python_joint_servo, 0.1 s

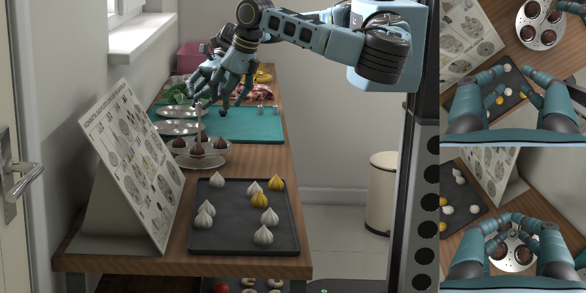R joints 81 15 -85 90 62 -49 116, 544 137 176, 42 60 -68, 82 -58 0, 0, tips 18 -9 128, 19 5 126, -19 15 130, -19 -16 131. L joints 79 81 -65 117 -86 83 -89, 459 310 221, 28 -19 -94, -58 -82 -1, 26, tips 19 21 131, 19 -21 131, -19 -21 131, -19 21 131. Torso joints 652. Base. Camera 407 1781 564, 4 -95 -30, -100 -5 1
right.servo_j([1.406, 0.268, -1.481, 1.572, 1.083, -0.850, 2.025])
right.gripper.move(0.000)
right.move_thumb(0.018, -0.009, 0.128)
right.move_index(0.019, 0.005, 0.126)
right.move_middle(-0.019, 0.015, 0.130)
right.move_ring(-0.019, -0.016, 0.131)
left.servo_j([1.372, 1.415, -1.135, 2.047, -1.502, 1.448, -1.556])
left.gripper.move(0.026)
left.move_thumb(0.019, 0.021, 0.131)
left.move_index(0.019, -0.021, 0.131)
left.move_middle(-0.019, -0.021, 0.131)
left.move_ring(-0.019, 0.021, 0.131)
torso.move(0.652)
base.move(0.000, 0.000, 0.000)

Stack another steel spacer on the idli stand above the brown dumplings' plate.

right.servo_j([1.336, 0.264, -1.547, 1.541, 0.999, -0.761, 2.048])
right.move_thumb(0.018, -0.007, 0.127)
right.move_index(0.019, 0.002, 0.125)
right.move_middle(-0.019, 0.001, 0.124)
right.move_ring(-0.019, -0.001, 0.124)
left.servo_j([1.372, 1.415, -1.136, 2.047, -1.503, 1.447, -1.556])
left.move_index(0.019, -0.020, 0.131)
